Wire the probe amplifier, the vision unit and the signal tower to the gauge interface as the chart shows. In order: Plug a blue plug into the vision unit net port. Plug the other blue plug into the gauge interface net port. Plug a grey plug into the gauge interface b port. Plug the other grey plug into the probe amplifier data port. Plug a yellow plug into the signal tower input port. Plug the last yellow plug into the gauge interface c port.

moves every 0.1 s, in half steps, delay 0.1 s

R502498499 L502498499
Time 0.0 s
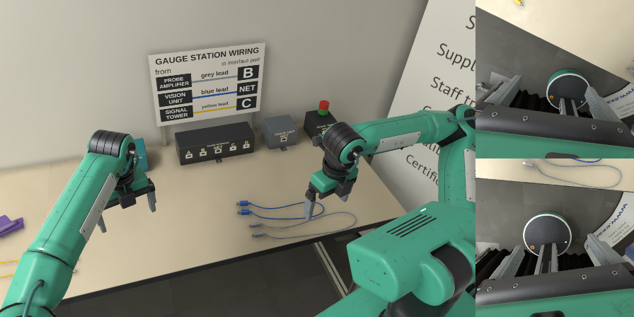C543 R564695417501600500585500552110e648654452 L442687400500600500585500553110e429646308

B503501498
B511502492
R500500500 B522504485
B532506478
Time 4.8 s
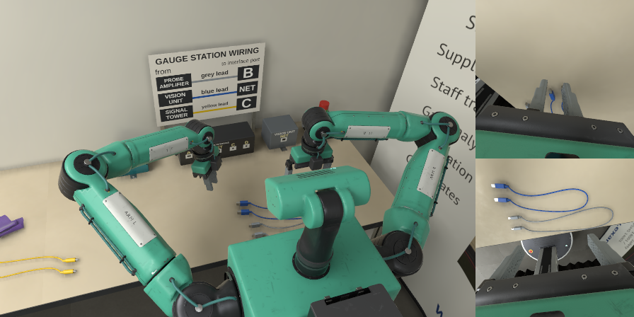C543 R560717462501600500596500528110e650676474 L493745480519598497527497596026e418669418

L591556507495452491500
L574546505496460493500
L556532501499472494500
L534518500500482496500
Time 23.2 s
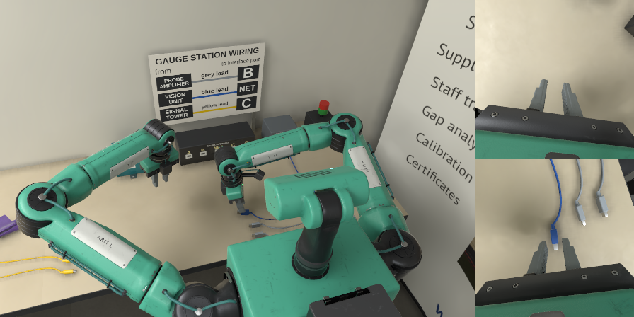C543 R514762472525597499498500400026e589691489 L446733475491599511577500564026e399672392

R499528498
R502516499
hold
hold
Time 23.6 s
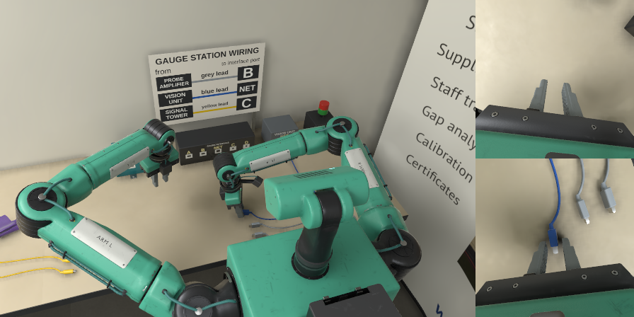C543 R514767472526597500497500400026e588693489 L446733475491599511577500564026e399672392

R502498499
hold
R502500499500500500474 L502498499500500500506
hold
hold
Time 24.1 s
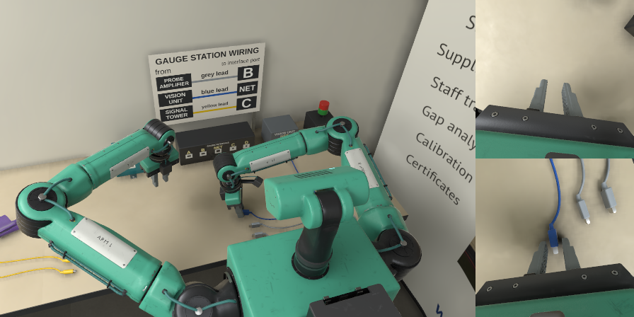C543 R513767472526597500497500400012e588693489 L446733475491599511577500564032e399672392

hold
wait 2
R502494499
R502478499e501484497
R504458500498500501500 L505498497
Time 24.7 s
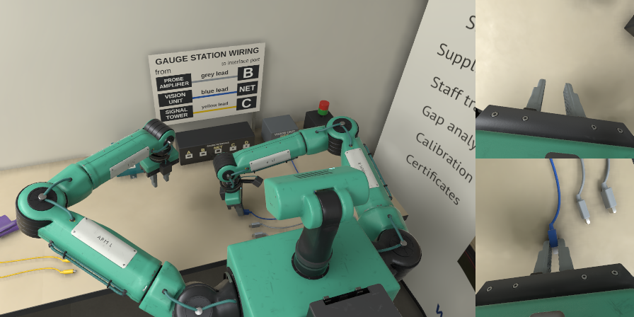C543 R513765472526597500497501400012e588691488 L446733475491599511577500564032e399672392

R514440504493504504500 L520496496504498498500
R522432511484508504500 L543492495507496496500
R527444512468514508500 L572488495511492494500
R529462511455520513500 L595484491516488491500e520478521
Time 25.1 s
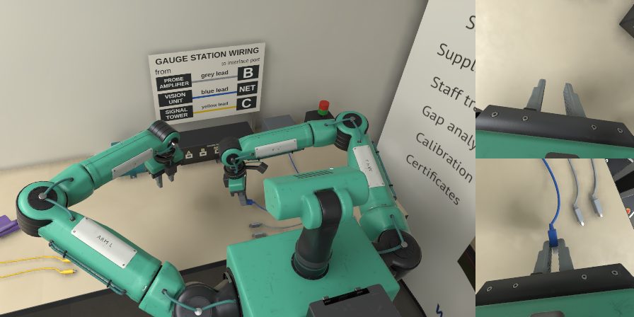C543 R517752474522597486491487401012e597689489 L454732474493599516575495566032e400671393

R534472516449522514500 L611484490518484490500e528470526
R537474518448522513500 L619482487519484489500e532470533
R537474518449522512500 L621480488521484488500e538468541
R536474519450522514500 L621480488521484488500e546462543
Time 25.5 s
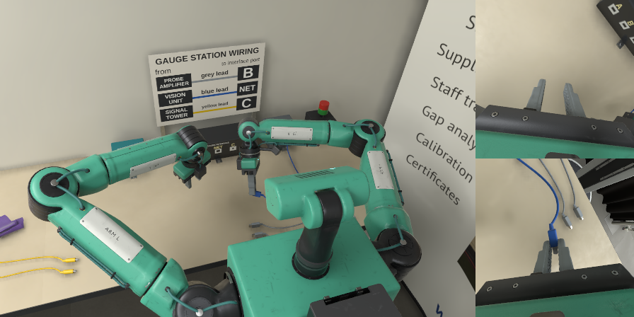C543 R524746478506585448479450416012e612699491 L479728472497595530565479573032e407664399

R537474521450522514500 L620482487521484488500e555462547
R537474521452520513500 L620482487521486488500e564460550
R527478517463516511500 L620480489520486487500e574458551
R519484510473512508500 L617480488518484488500e582458551
